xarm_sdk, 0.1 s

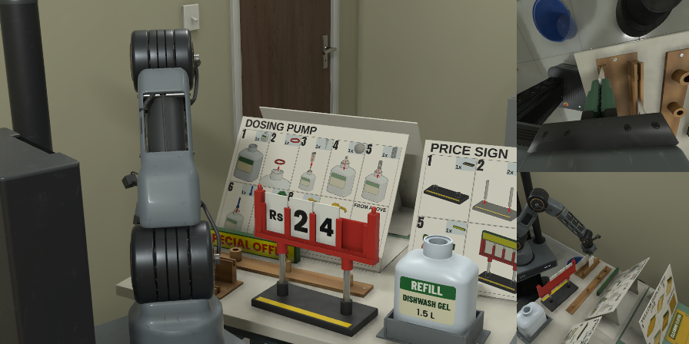R 262 413 84, -10 26 -96, 93 36 0, 2. Camera -455 -869 663, 59 76 -29, 79 -62 -2
arm.set_servo_cartesian([261.8, 412.8, 83.6, -180.0, -16.4, 110.9])
arm.set_gripper_position(19)

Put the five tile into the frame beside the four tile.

arm.set_servo_cartesian([262.6, 413.4, 92.4, -180.0, -16.4, 110.8])
arm.set_gripper_position(1)
